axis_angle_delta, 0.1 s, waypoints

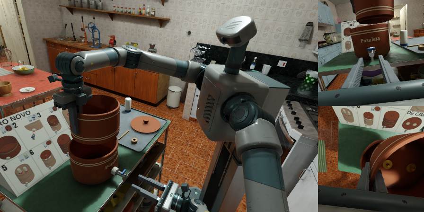R 683 97 1109, 1 4 -100, -53 -85 -4, 9. L 438 185 900, 85 -52 1, -52 -85 0, 44. Base. Camera 473 695 1543, -15 -87 -46, -99 12 10

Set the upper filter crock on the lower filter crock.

right position: 0.2 4.9 -1.0; rotation: -0.95 0.32 -0.01 2.7; gripper: 0.0
left position: -0.1 0.0 0.0; rotation: -0.65 -0.18 -0.73 0.3
base: 0.0 0.0 0.0
